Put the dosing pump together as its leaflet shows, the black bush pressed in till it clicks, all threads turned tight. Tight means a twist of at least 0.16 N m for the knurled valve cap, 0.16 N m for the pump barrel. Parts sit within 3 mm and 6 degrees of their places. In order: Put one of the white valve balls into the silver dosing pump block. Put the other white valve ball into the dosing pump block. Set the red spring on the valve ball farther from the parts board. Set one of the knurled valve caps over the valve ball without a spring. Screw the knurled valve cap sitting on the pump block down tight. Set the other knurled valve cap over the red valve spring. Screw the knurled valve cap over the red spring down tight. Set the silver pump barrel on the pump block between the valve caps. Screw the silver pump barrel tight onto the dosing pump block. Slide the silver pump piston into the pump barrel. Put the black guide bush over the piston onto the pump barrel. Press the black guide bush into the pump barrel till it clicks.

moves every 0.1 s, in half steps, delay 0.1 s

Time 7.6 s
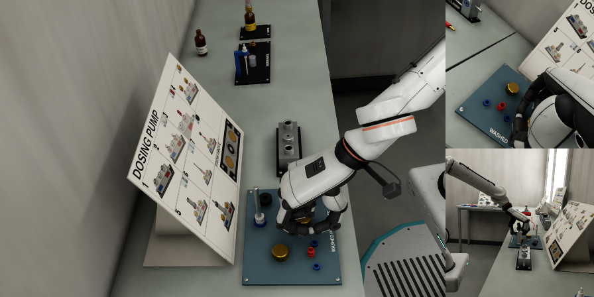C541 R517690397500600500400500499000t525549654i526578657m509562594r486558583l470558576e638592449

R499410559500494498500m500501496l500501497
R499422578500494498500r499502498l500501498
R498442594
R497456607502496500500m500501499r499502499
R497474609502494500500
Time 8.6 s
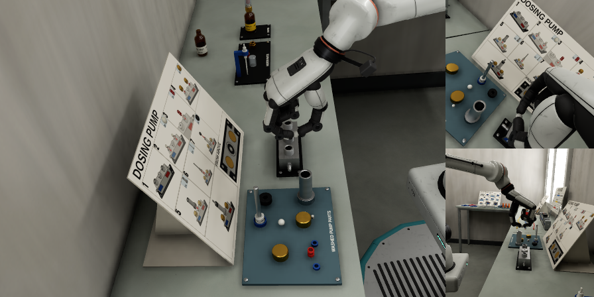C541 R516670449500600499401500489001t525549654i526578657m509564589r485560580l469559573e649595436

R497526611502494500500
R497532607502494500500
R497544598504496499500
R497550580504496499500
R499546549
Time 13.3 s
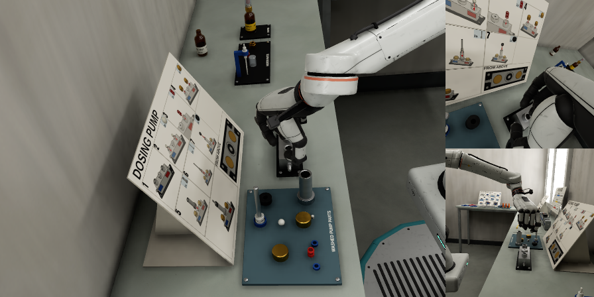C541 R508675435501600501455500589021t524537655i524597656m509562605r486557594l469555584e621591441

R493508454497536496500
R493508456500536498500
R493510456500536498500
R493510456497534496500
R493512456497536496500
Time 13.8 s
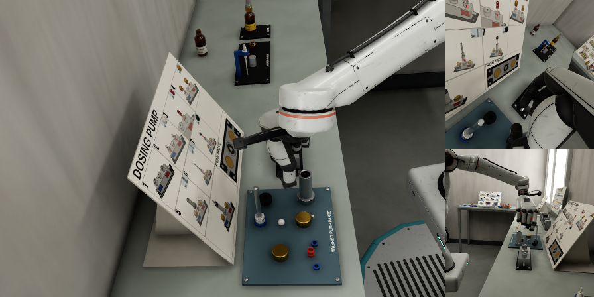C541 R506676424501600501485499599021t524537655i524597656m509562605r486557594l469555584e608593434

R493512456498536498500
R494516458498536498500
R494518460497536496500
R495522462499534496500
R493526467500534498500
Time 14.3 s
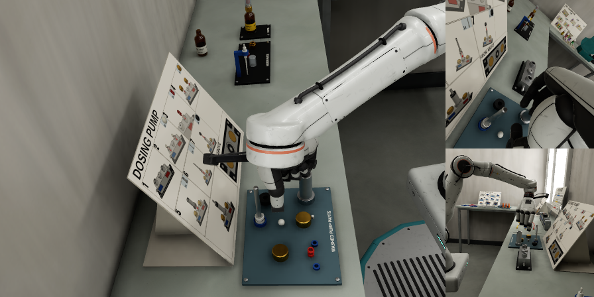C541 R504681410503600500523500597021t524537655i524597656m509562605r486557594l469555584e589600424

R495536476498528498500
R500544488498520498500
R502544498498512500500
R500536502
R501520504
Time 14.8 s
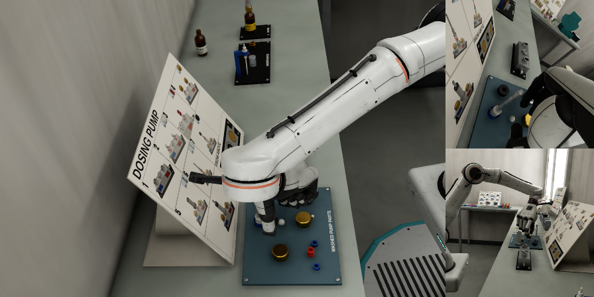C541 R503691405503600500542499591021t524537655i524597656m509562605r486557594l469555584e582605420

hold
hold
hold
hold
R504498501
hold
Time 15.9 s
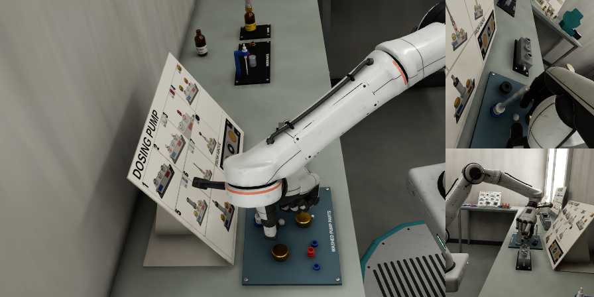C541 R504695406503600499542500591017t524539655i524594656m509562605r486557594l469555584e582604421

R505522507498500500500i501495500
R503512504t500501500i500495500
Rt500502500i500495500
Rt500503500i500495500
Rt500504500i500495500
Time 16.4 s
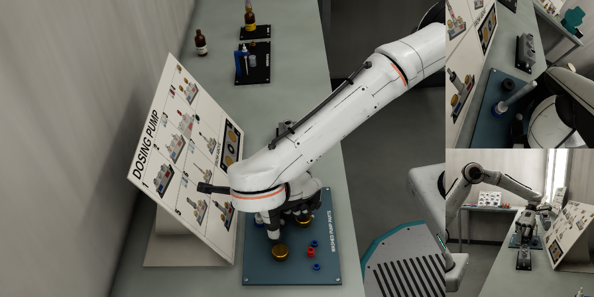C541 R505699407503600498542500591010t524543655i525587657m509562605r486557594l469555584e583604421

Rt500504500i500495500
Rt500504499i500495500
Rt500504499i500495500
Rt500504500i500495500
Rt500499500i500499500
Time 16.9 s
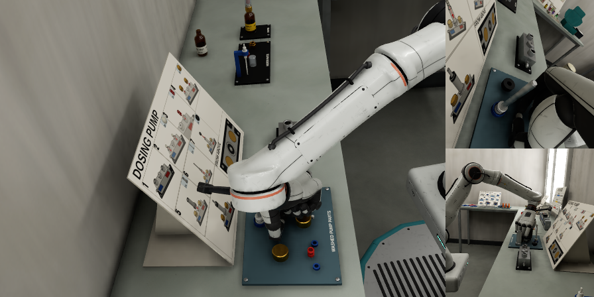C541 R505699407503600498542500591001t524549655i526580657m509562605r486557594l469555584e583604421

Rt501501499i501498499m500500499r500500499l501500499
Rt501503498i501497498m500500495r500500496l501501496
hold
R502498502t500505498i500496498m500500495r500500496l501501496
Rm500500496r500500496l501501497
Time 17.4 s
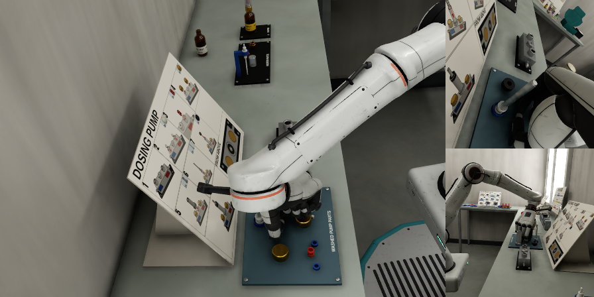C541 R505699407503600498542500591000t524549654i526579656m509562600r486557590l470556581e583604421

R502494502m500500496r500501496l501501497
R502478502t501504499m500500496r500501496l500501497
R502456502i501496498m500500496r500501496l500501497
R500436502m500500496r500501496l500501497
R501428504500498500500m500500496r500501496l500501497
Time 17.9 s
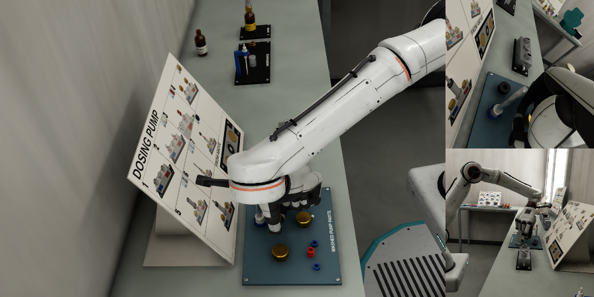C541 R505693407503600498541501591000t524549654i526579656m509562594r486558584l469558576e584603421

R503440506500490500500
R504456507500478500500m500502498r499502498l500501498
R503466514502470500500
R504472522500466500500
R505478527500462500500m500500499r500502499
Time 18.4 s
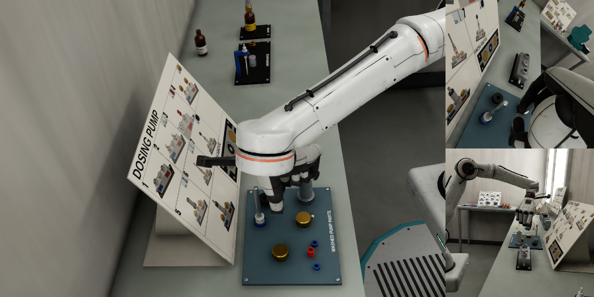C541 R505679409503600498522501598001t524549654i526579656m509564590r486560580l469560572e592599425

R508480531500462502500
R509484533500462502500
R507486533500464502500
R507488533500464502500
R507488533500462502500
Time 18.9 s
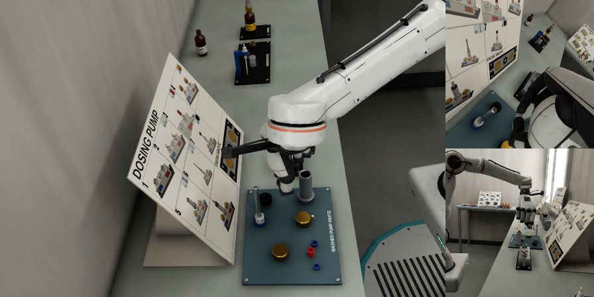C541 R506676417504600499489501599001t524549654i526579656m509564589r486561579l469560572e603594431

R507490533500464502500
R507492535500464502500
R507494535500464502500
R509494533501464504500
R507494535501464504500
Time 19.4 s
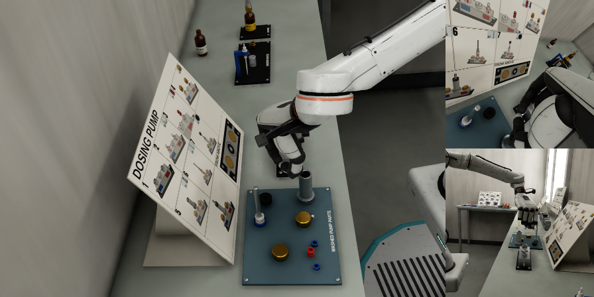C541 R508674426503600500455502589001t524549654i526579656m509564589r486561579l469560572e618591439

R507496535500464502500
R507498535498464502500
R507498533498464502500
R507498535500464502500
R507500535500464502500
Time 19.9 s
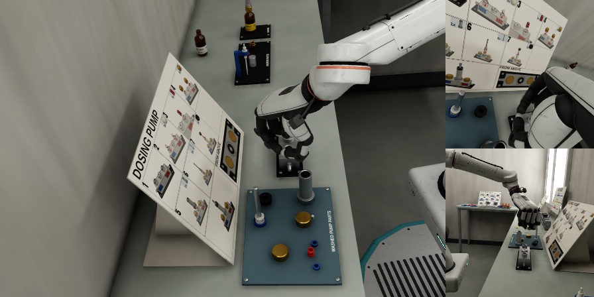C541 R509674436503600500425502566001t524549654i526579656m509564589r486561579l469560572e635592445

R507502533500464502500
R507502535500462502500
R507504535498462502500
R507508533498464502500
R506510531500464502500
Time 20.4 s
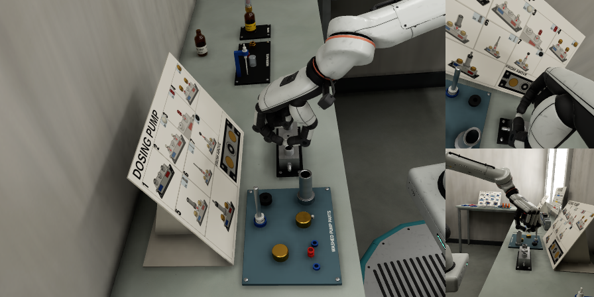C541 R511675445502600500406502535001t524549654i526579656m509564589r486561579l469560572e645594443

R506510531500464502500
R506514531498464502500
R504518530498464502500
R503522526500462502500
R504526522500464502500
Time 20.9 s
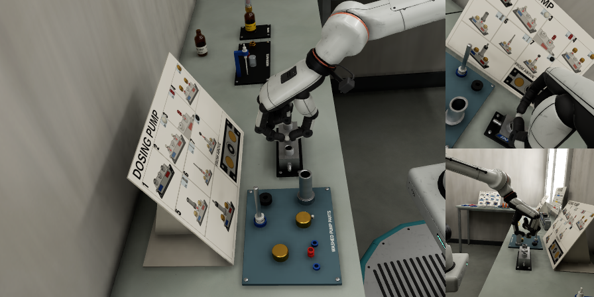C541 R512679452501600500400501505001t524549654i526579656m509564589r486561579l469560572e646594439

R503526514498470502500
R502524508498476500500
R501516504500486500500
hold
hold
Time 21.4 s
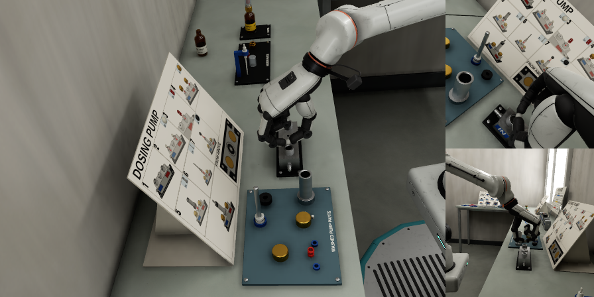C541 R512685455500600500401500483001t524549654i526579656m509564589r486561579l469560572e640593437

hold
hold
hold
R500500498
R500502498
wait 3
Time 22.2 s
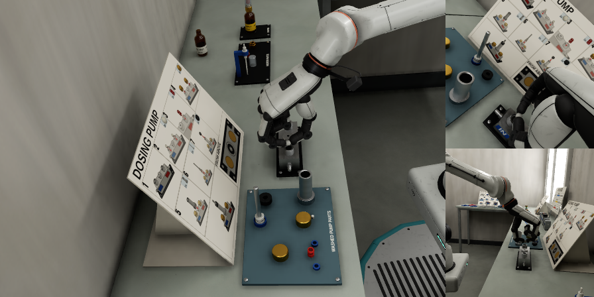C541 R512685454500600500401500483001t524549654i526579656m509564589r486561579l469560572e640593437

R502502502
R502506502
R502510502
R502510502
R500506500
hold
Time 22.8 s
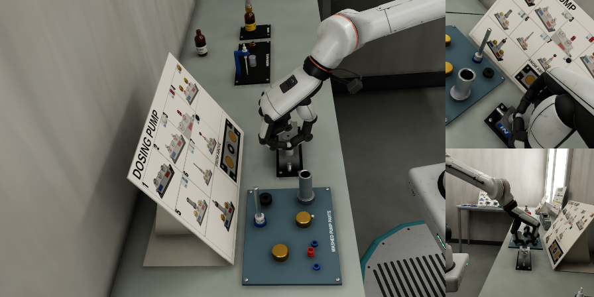C541 R513687455500600500401500483001t524549654i526579656m509564589r486561579l469560572e640593437

hold
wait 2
Ri500497499
R502498502t500501500i500499500
Rt500499500i500501500
R500498500t500498500
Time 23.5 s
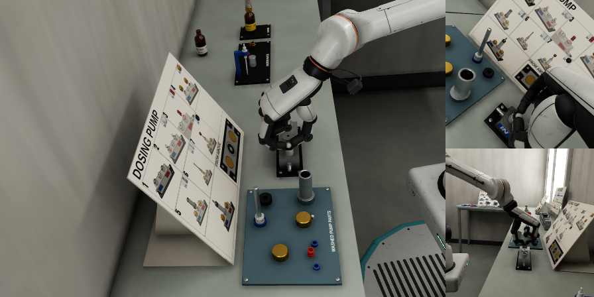C541 R513687455500600500401500483001t524549655i526579657m509564589r486561579l469560572e640593437

Ri500502499
R500496500t500498500i500503500
R502480502t500495500i499507500m500499503r500499502l500499502
R502462502t499490500i498512500m500499508r500500505
R500456500t499485503i498516500m500497510r500499506l501497507
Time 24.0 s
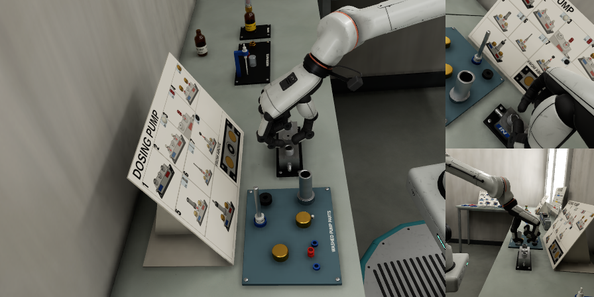C541 R513684455500600500401500483008t524544654i525585656m509563591r486561581l468559573e640593437

R500462500t499487504i498514502m499499510r500495506l502496506
R500478500t500494501m499500508r500496506l501498507
Rr500501505l501499505
R500500500t500500499m500501503r500501505l500501504
Rr500500503l500500502
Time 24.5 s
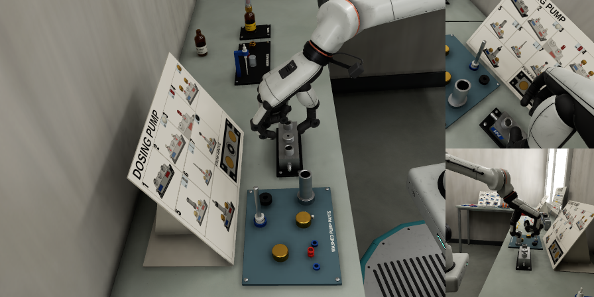C541 R513678455500600500401500483029t523531656i523602658m509562604r486558591l470555583e642593436

Ri500501500m500500501
Rt500497505i499506507l501500501
Rt500485516i497520517
Rt503467519i498535517
Rt502462512i500533509r500500501
Rt500472503i502518502
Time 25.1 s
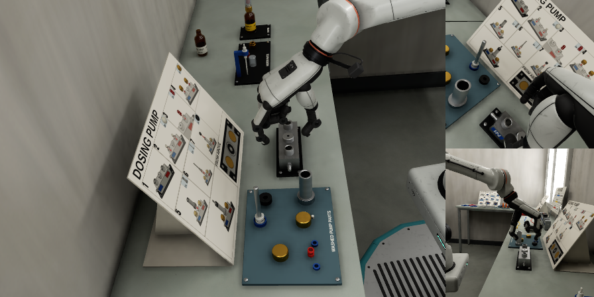C541 R513678454500600500401500483058t524514673i520625676m509562605r486557593l470556585e642593436

Rt496488499i501510499
Rt496495499
hold
Rt499504501i500499500
Rt500511501i500494502
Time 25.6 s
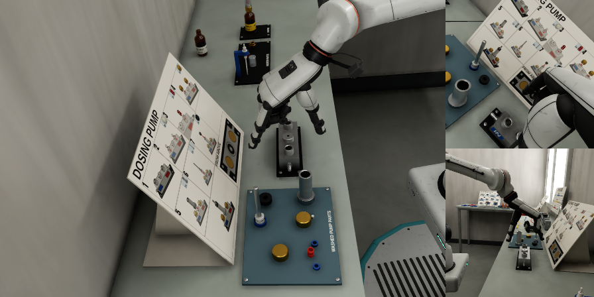C541 R513678454500600500401500483099t521485675i522648676m509562605r486557594l470556585e642593436

Rt500515501i500489501
Rt500512500i500485501
Rt500511500i500488500
Rt500512500i500489500
Rt500513500i500488500
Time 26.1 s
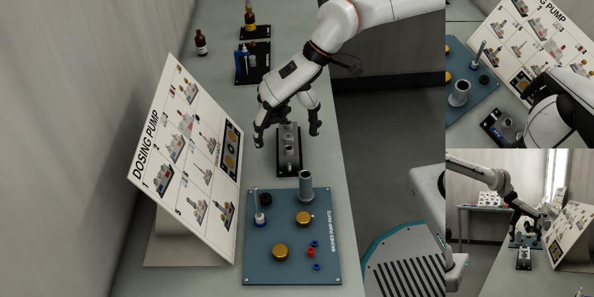C541 R513678454500600500401500483072t521503677i522631678m509562605r486557594l470556585e642593436

Rt500512500i500488500
Rt500510500i500488500
Rt500509500i500488500
Rt500509500i500488500
Rt500509500i500488500
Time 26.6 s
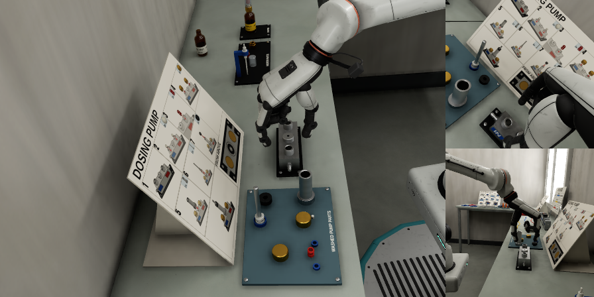C541 R513678454500600500401500483045t521521677i522612678m509562605r486557594l470556585e642593436

Rt500509500i500495500
Rt500503500i499495500
Rt500504500i499496500
Rt500501499i500497499
Rt500501500i500498500
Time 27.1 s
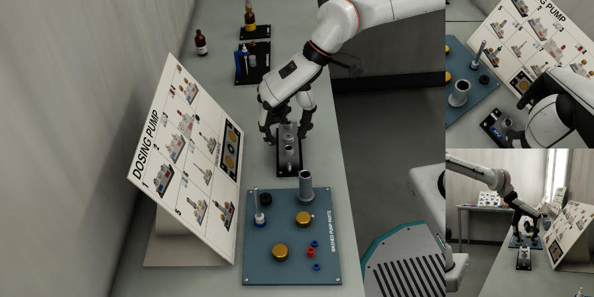C541 R513678454500600500401500483029t521531677i521601678m509562605r486557594l470556585e642593436

Rt500501500i500498500
Rt500505499i500494499m500500498r500500498l500500498
Rt500501500i500499500m500500499r500500499l500500499
Rm500500501r500500501l500499500
Rt500499501l500500501
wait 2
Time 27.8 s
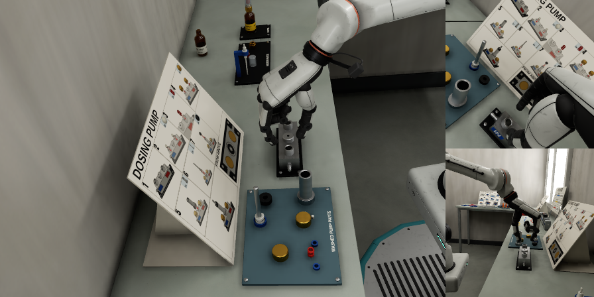C541 R513678454500600500401500483025t521534677i522599678m509561605r486557594l470555585e642593436

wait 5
R501496494500498500500
R503492483
R504486469500496500500
R503482455500494500500
R503478442500494500500
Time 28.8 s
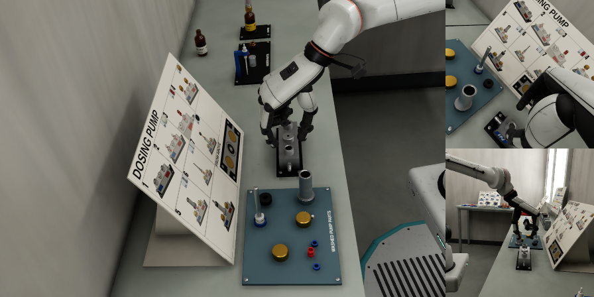C541 R513676450500600500402500481025t521534677i522599678m509561605r486557594l469556585e644593437

R505476434500494500500
R507478429498492500500
R505480430498492500500
R504480428498494498500
R506482427498494498500
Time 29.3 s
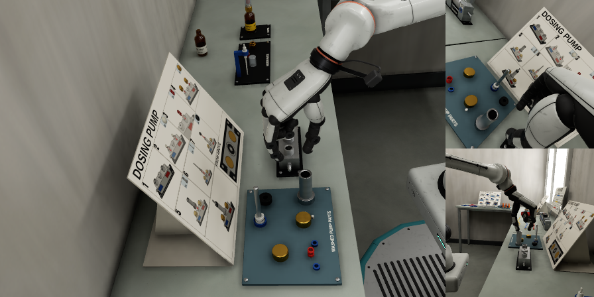C541 R514670431500600501403500475025t521534677i522599678m509561605r486557594l469556585e648594441

R506486429498492500500
R506490425498492500500
R504494426498492500500
R504498426498492500500
R506502427498492500500
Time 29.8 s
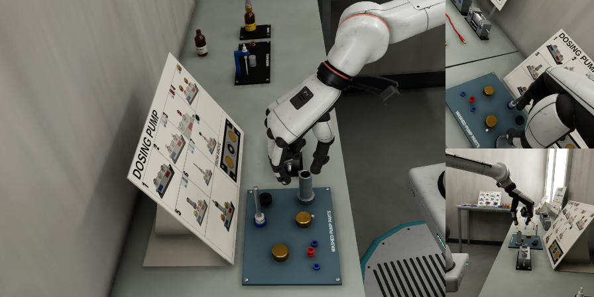C541 R516667411500600501405500468025t521534677i522599678m509561605r486557594l469556585e647594446

R506510429498492500500
R505522430496492499500
R504532436496494499500
R504542448498494500500
R504552458498492500500
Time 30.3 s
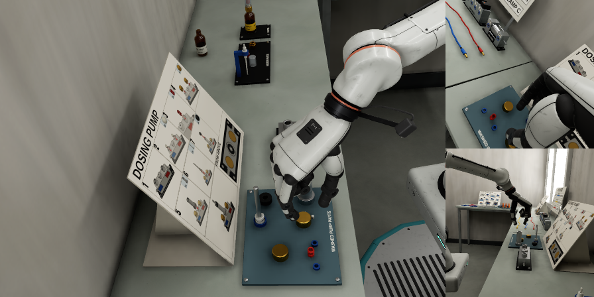C541 R517674391501600501408501461025t521534677i522599678m509561605r486557594l469556585e640593449

R503552475498494500500
R502550487498496500500
R501538496
R500526500498498500500
R500514502
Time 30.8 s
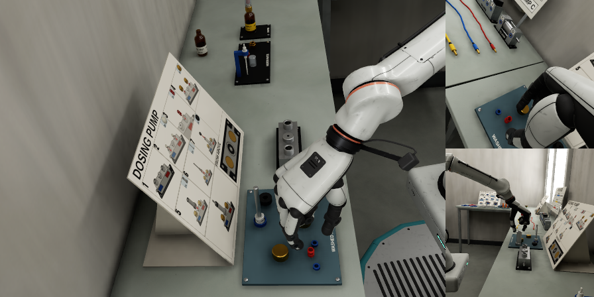C541 R518685387501600500409501458025t521534677i522599678m509561605r486557594l469556585e635592447

hold
hold
hold
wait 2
R499498504
hold
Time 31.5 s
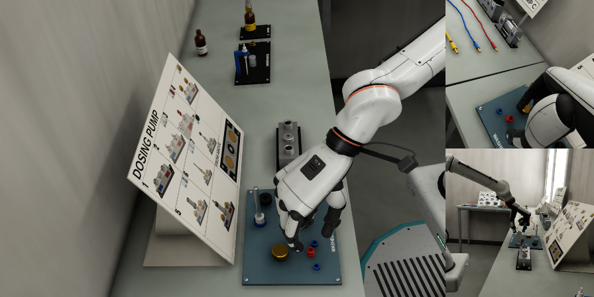C541 R518686387501600500410500457025t521534677i522599678m509561605r486557594l469556585e635592447

hold
hold
R499512494t500505500i499496500
R496524489t500506500i499494500
R496530491t500506500i500494500
R499526496500500502500t500505500i500493500
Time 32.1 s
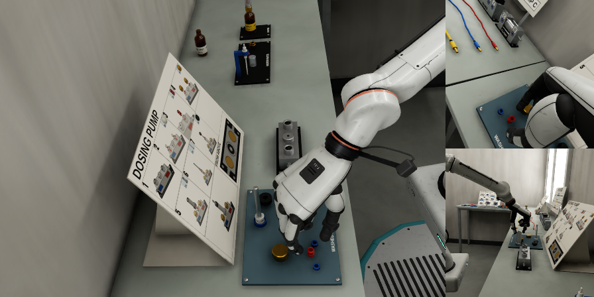C541 R517690385501600500410501457018t521539677i521595678m509561605r486557594l469556585e633592446

R502516498t500505500i501493500
Rt500505500i501493500
R500498502t500505500i501493500
Rt500505500i500494500
Rt500505500i500493500
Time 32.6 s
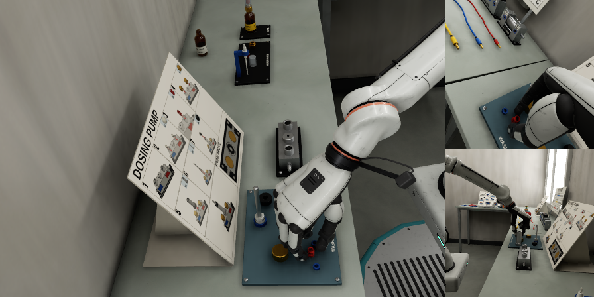C541 R517692385500600500410500457007t522546677i523586679m509562605r486557594l469556585e632592446

Rt499505500i500493500
Rt500505500i501493500
Rt500504498i501495498m500500499r500500499
Rt501508497i501492496m500500496r500500496l501500497
Rt502511496i502490495m500499495l501501496
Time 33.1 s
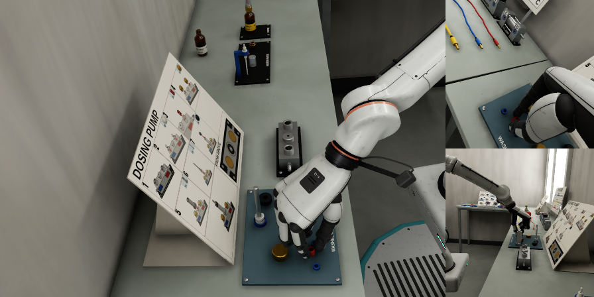C541 R517692385500600500409500457000t521549677i523579679m509562605r486557594l470556585e632592446

Rm500500495r500500496
Rm500500495r500500496l501501496
Rt501510497m500500496r500500496
Rt501508498i501492498m500500496r500500496l501501497
R500496502t501504499i500496499m500500496r499501496l500501497
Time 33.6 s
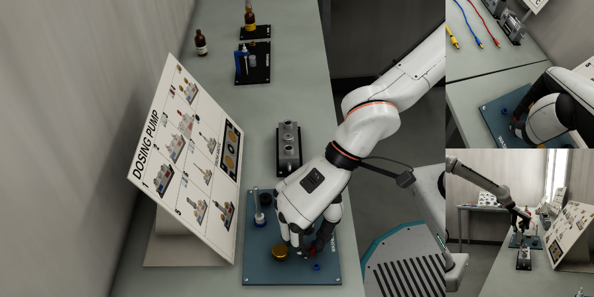C541 R517692385500600500409500457000t522551676i523579678m509562598r486557587l470557579e632592446

R501480504m500501496l500501497
R500458508500502500500m500501498r499502498
R500436529500506500500m500501500l500499500
R500424551500506500500m500500501r500501500
R500426573500506500500t501506498i501494498l501500501
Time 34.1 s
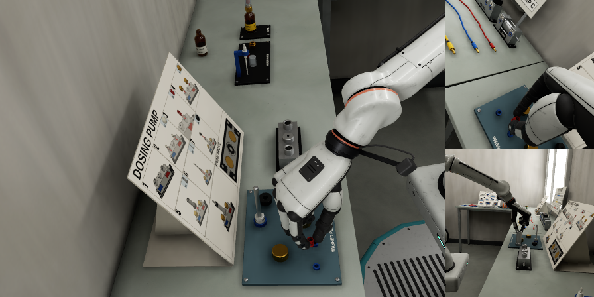C541 R517682389500600500408500460000t522550677i523580678m509563594r486559583l469558575e639593448

R501436587500508498500i501493498m500500499r500501499l501501499
R499448600500508498500t501508498i501492498m500501497r500501498
R500458602502508500500i501491497r500501497l500501498
R498464606502508500500t501510498m500501497r500501497l500501498
R498470606502508498500i502490496
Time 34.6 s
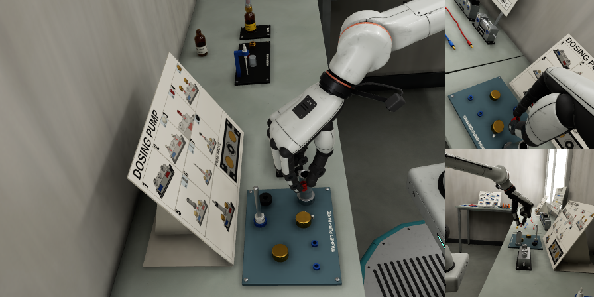C541 R516667413499600499406499466000t522550677i523579678m509564591r486560581l469559574e649595445

R499478608504506497500t502511497m500500498
R499484610504506499500t500506498i501495499r499501499l500500499
R498488613502508500500
R498494592502508500500t499500501i499502502m500498516r500496514l501496512
R499500547t499501501i499500501
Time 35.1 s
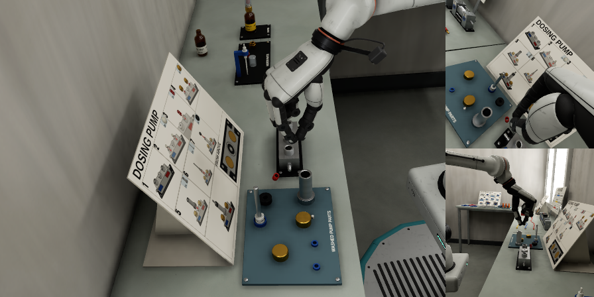C541 R516662439499600498404499472000t522556675i524573677m509564589r485561580l468559572e649595438

R500502510r500498511
Rt500504500i500498500
R500500500500500500500t500502499
Rt501506498i501494498m500500498r500500498l501501498
Rt500504499i501495499m500499495r500500496l501501496
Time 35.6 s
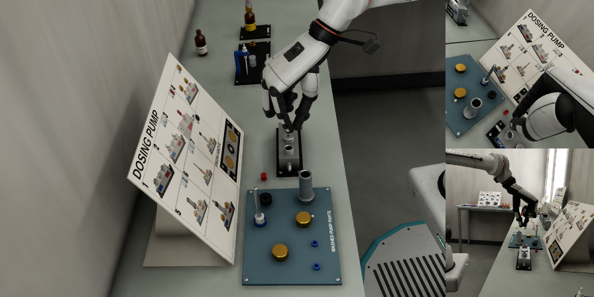C541 R516662445499600499404499474000t521556677i523575679m509562605r486557594l469555585e648595436

R496500501500506500500t500502499i500498499m500499496r500500497l501500497
R485500499500516500500t500493500i499508500m500500499r500500499l500499500
R475506497500526500500t500482500i499514499m500500503r500500503l500500502
R468514494500532500500t500480500i498525499m500501504l500500503
R468522494500534500500
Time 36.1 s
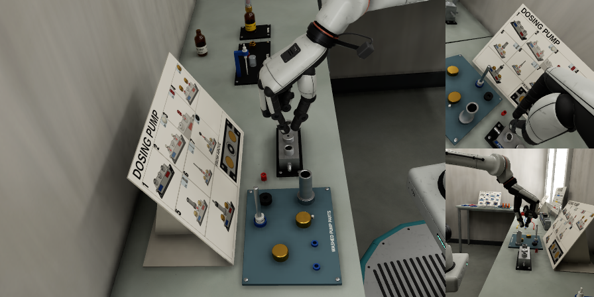C541 R512663445500600499401499487006t521545677i523583678m509562603r486557592l470556583e646594439

R468528494500534500500r500500501
R473532495502534500500
R475532497502534500500
R477534496500536502500
R479536496500536502500
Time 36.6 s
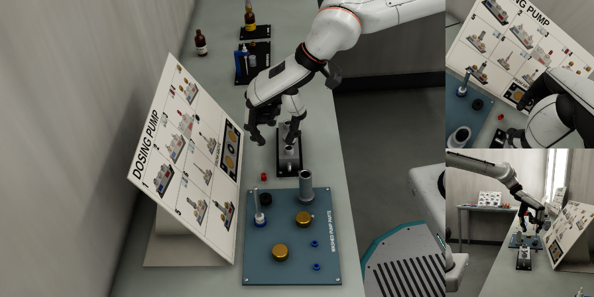C541 R504671443501600499402501520025t521534676i522599678m509562605r486557594l470556584e639592442

R481538496502534502500
R485538497502534500500
R487538498500534500500
R490540500500534500500
R494540499502530500500
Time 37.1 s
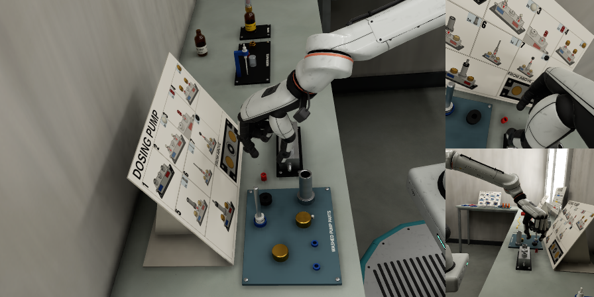C541 R499682442500600499414500550025t521534676i522599678m509562605r486557594l470556584e629591443

R498534498502524500500
R500524500500516500500
hold
R500502502500502500500
hold
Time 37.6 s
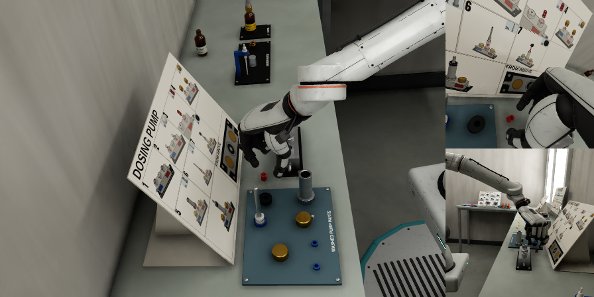C541 R499689442500600500423500563025t521534676i522599678m509562605r486557594l470556584e625591442

hold
R496512503t500505500i500497500
R491524504
R491530504t500505500i500497500
R494524503t500504500i499497500
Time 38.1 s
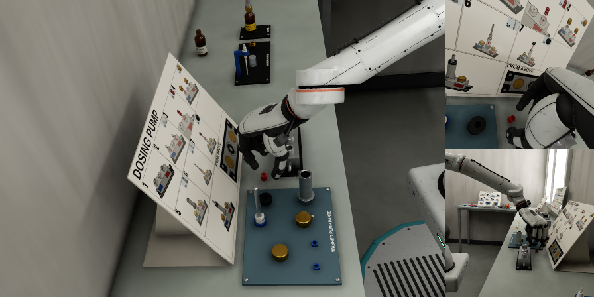C541 R498691443500600500423500564021t521537676i522597678m509562605r486557594l470556584e623591442

R500514502t500504500i499497500
Rt500504500i500496500
Rt500504500i500496500
Rt500503500i500496500
Rt500503500i500496500
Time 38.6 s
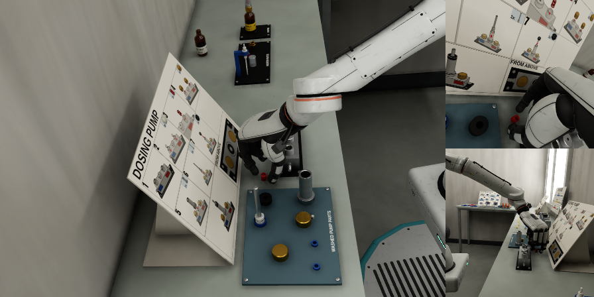C541 R497695443500600500423500564012t521544676i522592678m509562605r486557594l470556584e621591441

Rt500503500i501496500
Rt500504500i501496500
Ri500496500
Rt500504500i500496500
Rt500504500i500496500
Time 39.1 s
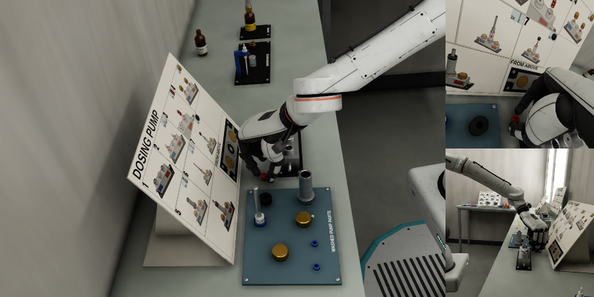C541 R497695443500600500423500564004t522549676i522586678m509562605r486557594l470556584e621591441

Ri500496500
Rt499500500i500499500
Rt500503499i501496499m500500499r500500499l501500499
Rt500507497i501493497m500499495r500500496l501500496
Rt501510497i501491497
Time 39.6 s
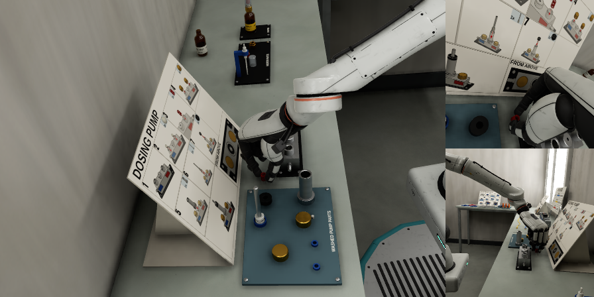C541 R497695443500600500423500564001t521551677i522583678m509562605r486557593l470555584e621591441

Rm500500495r500500496l501501496
Rm500500495r500500496l501501496
Rr500501496
Rm500500496r500501496l500501497
Rm500500496r500501496l500501497
